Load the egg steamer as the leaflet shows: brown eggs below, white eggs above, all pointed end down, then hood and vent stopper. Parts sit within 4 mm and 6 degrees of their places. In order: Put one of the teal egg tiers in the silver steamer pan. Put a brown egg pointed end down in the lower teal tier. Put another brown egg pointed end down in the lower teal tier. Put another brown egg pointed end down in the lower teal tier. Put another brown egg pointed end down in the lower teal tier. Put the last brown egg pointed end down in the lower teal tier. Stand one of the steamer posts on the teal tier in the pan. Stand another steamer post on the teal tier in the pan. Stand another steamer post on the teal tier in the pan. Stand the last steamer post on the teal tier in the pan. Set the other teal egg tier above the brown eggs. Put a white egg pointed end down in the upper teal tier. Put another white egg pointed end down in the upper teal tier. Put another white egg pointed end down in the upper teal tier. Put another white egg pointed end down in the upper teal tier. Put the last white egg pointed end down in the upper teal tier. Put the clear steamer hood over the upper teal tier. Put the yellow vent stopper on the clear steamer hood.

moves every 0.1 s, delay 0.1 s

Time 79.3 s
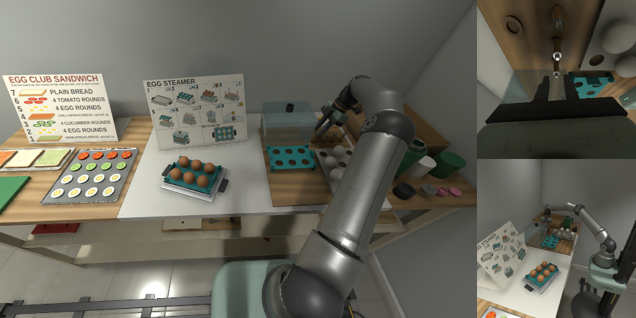C549 R587642410460591493517500401028e582571331 E498549

R500515500
R500509500
hold
hold
R500500500500500499480
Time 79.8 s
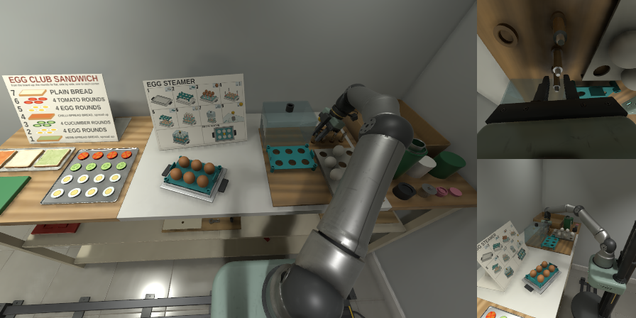C549 R587647410460591493516500401028e583572331 E498549

hold
R499500500500500500500
hold
hold
hold
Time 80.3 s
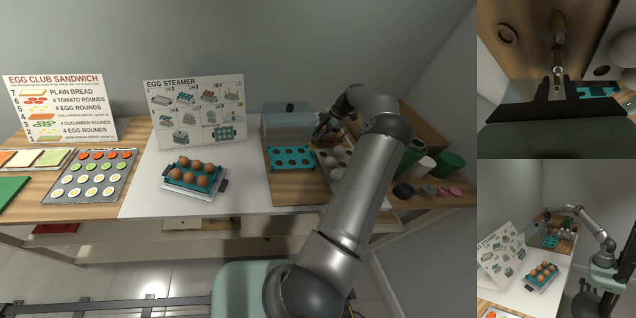C549 R587647410460592493517500401017e582572331 E498549

hold
hold
R500498500500500500495
R500488500
R500475498
R501463490
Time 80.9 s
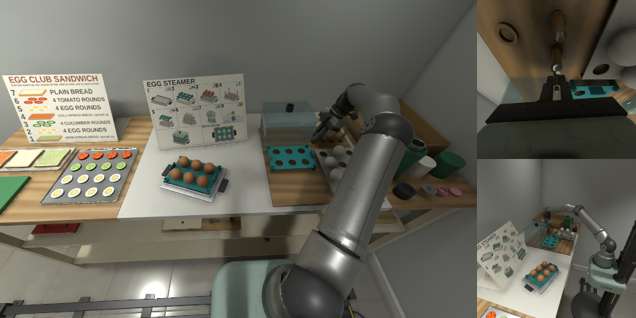C549 R587643410460591493516500401013e582570330 E498549

R501457479
R501464465
R500477455
R490488455
R478493461
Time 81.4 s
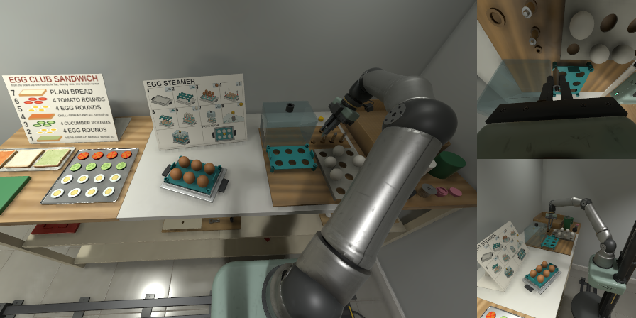C549 R587626394460592494516501401013e579549313 E498549

R465495468499499500500
R456496473
R450497478500499500500
R448497481
R448496484
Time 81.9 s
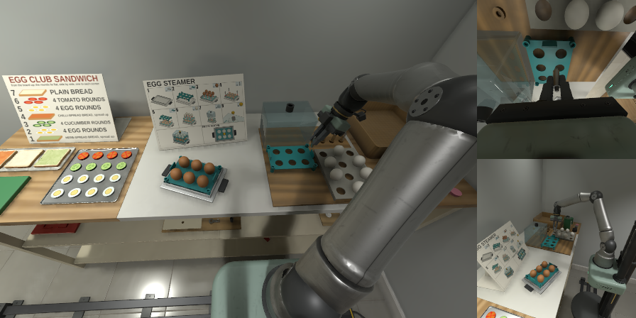C549 R564624378461592493517500402013e567534300 E498549

R447496485499499501500
R447497487
R447497488
R446497489
R446497489500499500500
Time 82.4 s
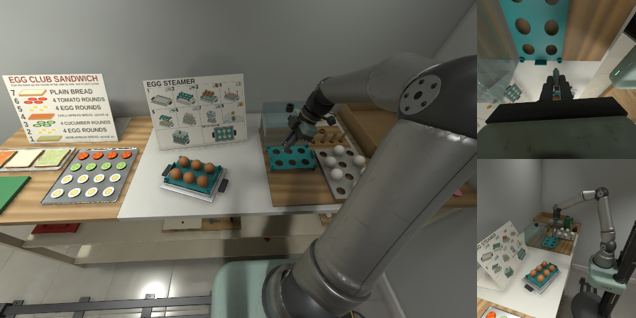C549 R535622370460591492518500402013e554527293 E498549

R447497490
R446497491
R446497491
R447497491
R446498491500499500500
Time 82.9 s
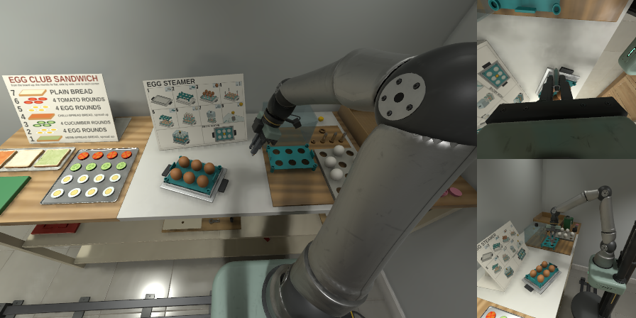C549 R505621365461592492519500402013e544525291 E498549

R446499492
R446499492
R446500491501500501500
R446501491
R446502492500499500500
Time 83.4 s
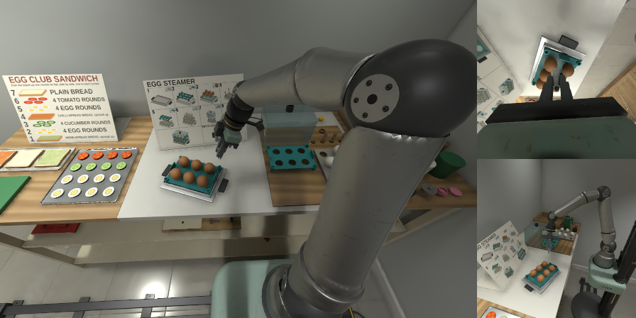C549 R474620360461592492520500402013e537526295 E498549

R446503492
R447505492
R447508491
R447511492
R450517492500499501500
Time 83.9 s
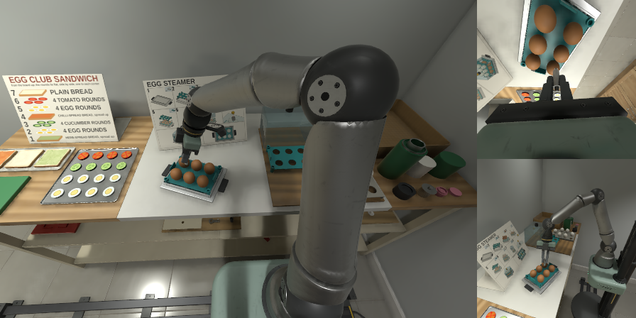C549 R444624355461592491521499402013e526531306 E498549

R456523493
R470525496
R485523497
R496513499
R500504500
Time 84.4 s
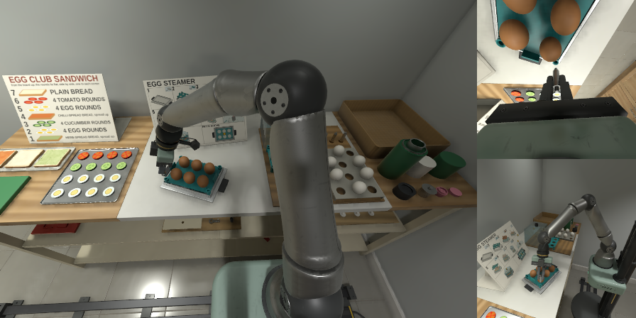C549 R427635352461591491522500402013e517538315 E498549

hold
hold
hold
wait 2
R499505500501500500500
R499509500
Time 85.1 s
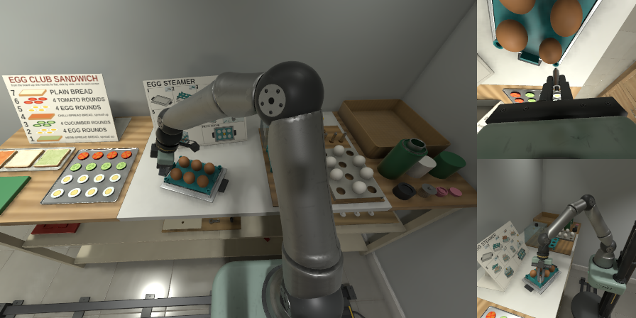C549 R427637353460591492522500402013e516538315 E498549

R499510500
R500509501
R500508501
R500508500
hold
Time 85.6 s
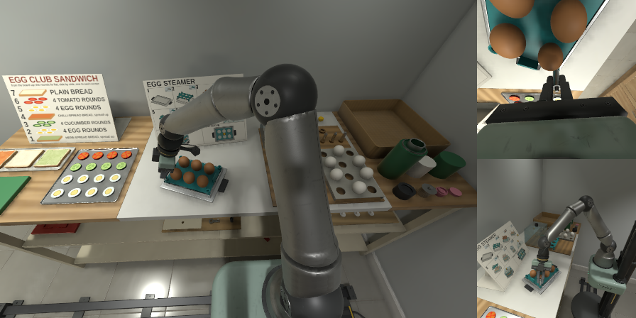C549 R427642353460591492522500402013e515540317 E498549

hold
R500501500500500499511
hold
hold
hold
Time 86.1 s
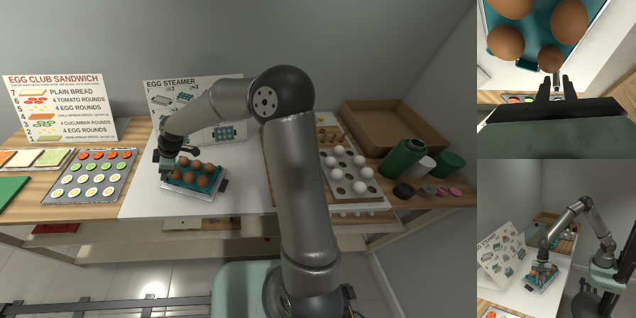C549 R427642353461592492522500402024e515540317 E498549

R500498500
R500489500
R502480500
R510478501
R521481503500501500500
R536487504500503499500
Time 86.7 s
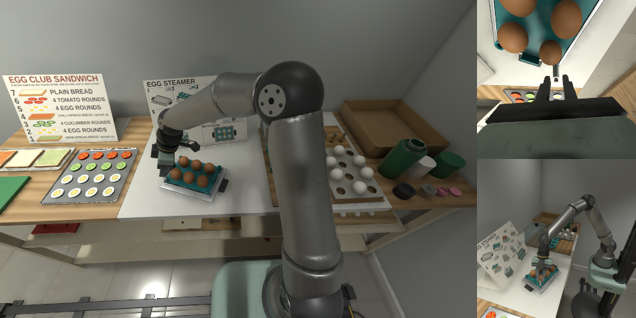C549 R430634353461592492521501402024e520536312 E498549

R548492505499505498500
R553495507499506497500
R554498507499507496500
R553500506499507496500
R553500507499507496504
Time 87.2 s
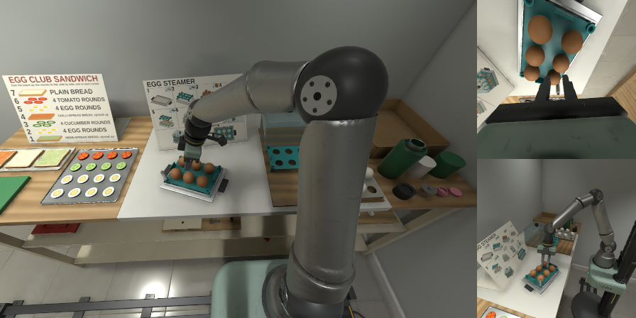C549 R457630356465593495511499401024e531528301 E498549

R554500508499507496500
R554500508499507496500
R554500508499508496500
R553501508499508495500
R553500509499507495500
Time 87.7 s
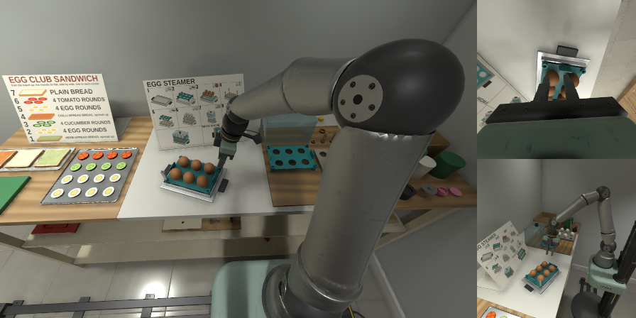C549 R487630361471596498496497400028e538525293 E498549

R554500509499507496500
R553500510499508496500
R553501511499507496500
R553501512499507496500
R553500512499508496500
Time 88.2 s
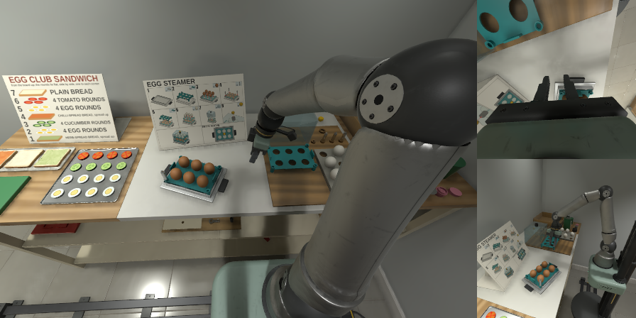C549 R517631366478598500482496402028e543524291 E498549

R552500513499508496500
R552500514499507496500
R552500515500507496500
R552500516500508495500
R551500517499508495500
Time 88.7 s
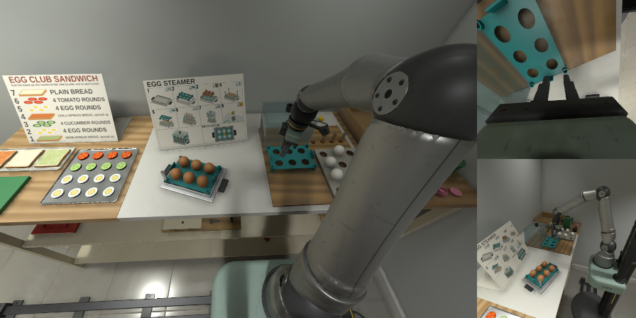C549 R546630374485599502467496406028e550527296 E498549

R550500519499507496500
R550500521499507496500
R549500523500508496500
R547500526500508496500
R546500529499507496500
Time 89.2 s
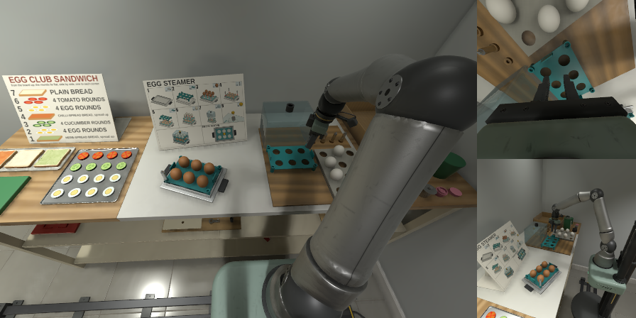C549 R574630385493600501453498412028e559535306 E498549

R543501533499507496500
R539501536500507496500
R532502539500506497500
R526506539500504497500
R517512529
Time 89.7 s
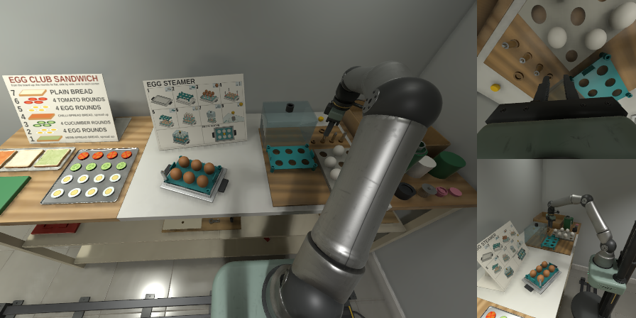C549 R596631405499600500443499418028e567551324 E498549

R509515515
R503511506
R500504502
hold
R500499500500501500500
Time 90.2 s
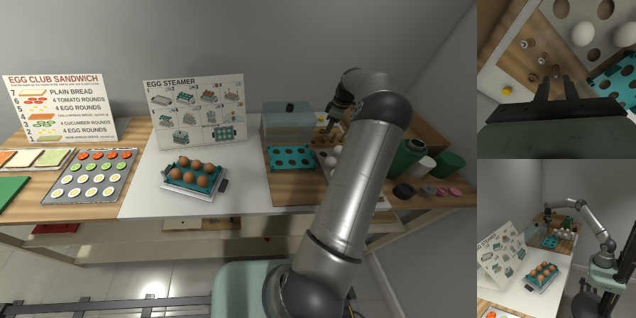C549 R599636411500600500442500418028e569556328 E498549

R500500500
hold
hold
R500510500
R500521501
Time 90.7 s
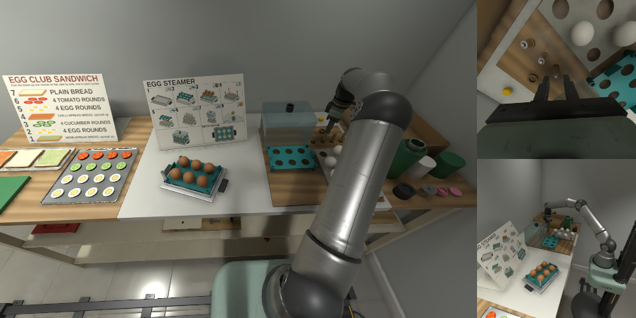C549 R600637411500600500441500419028e569557328 E498549

R500524501500499500500
R500520500
R500514500
R500509500
R500504500
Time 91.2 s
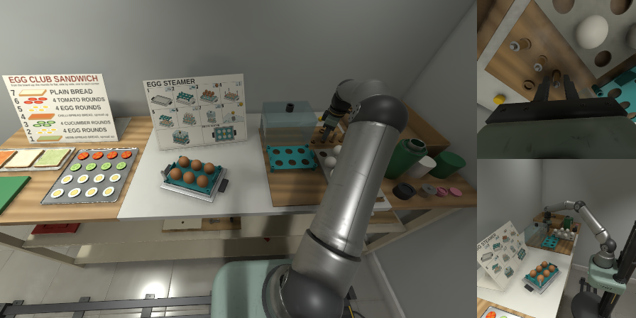C549 R599647411500600500442500418028e570560330 E498549

hold
R500500500500500500480
hold
hold
hold
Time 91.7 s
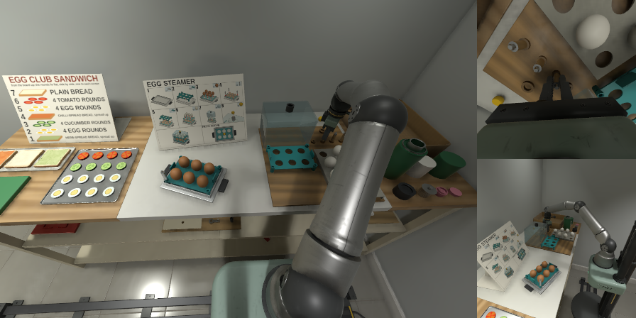C549 R600647411500600500442500418013e570560330 E498549

R500498500
R500488500500500500495
R499476498
R494465490
R488461481500501500500
R481468469
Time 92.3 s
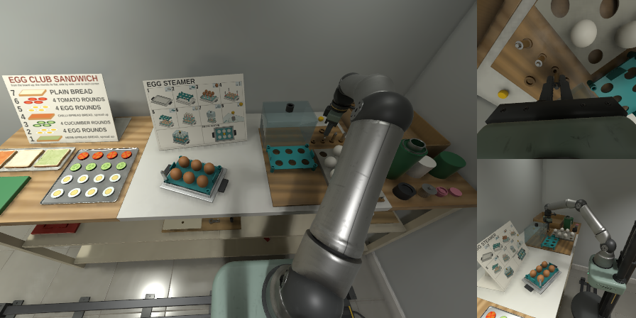C549 R598635408500600500442501419013e567551324 E498549

R475480461
R471490458
R467496459
R460500466499501500500
R454501474
